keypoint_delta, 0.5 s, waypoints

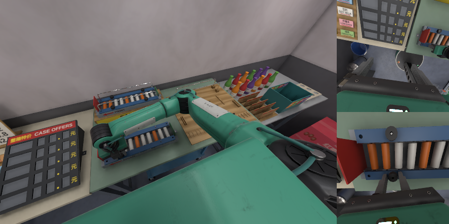R -242 580 198, -1 100 1, 87 1 50, 32. L -493 303 45, 0 100 0, 93 0 38, 110. Base. Head -22 50. Camera 1476, 0 77 64, 100 0 0

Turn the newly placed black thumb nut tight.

R500500501549501474451499526 L500500500 B500500500 E500500
